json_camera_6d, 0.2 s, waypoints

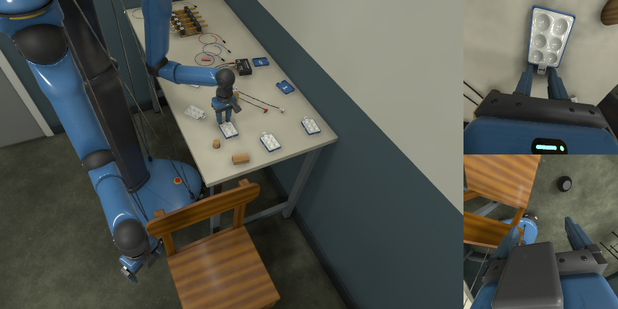R -258 327 913, -6 60 80, -56 64 -52, 94. L -37 -156 1337, -6 60 80, -90 32 -30, 32. Base. Camera 1000, 6 -60 -80
{"right": {"position": [-0.258, 0.327, 0.913], "rotation": [0.825, 0.479, -0.299, -0.562, 0.644, -0.519], "gripper": 0.094}, "left": {"position": [-0.037, -0.156, 1.337], "rotation": [0.434, 0.737, -0.518, -0.899, 0.318, -0.300], "gripper": 0.032}, "base": [0.000, 0.000, 0.000]}

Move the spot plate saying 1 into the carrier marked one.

{"right": {"position": [-0.258, 0.327, 0.913], "rotation": [0.825, 0.479, -0.300, -0.562, 0.644, -0.519], "gripper": 0.094}, "left": {"position": [-0.037, -0.153, 1.340], "rotation": [0.434, 0.737, -0.519, -0.899, 0.319, -0.299], "gripper": 0.032}, "base": [0.000, 0.000, 0.000]}
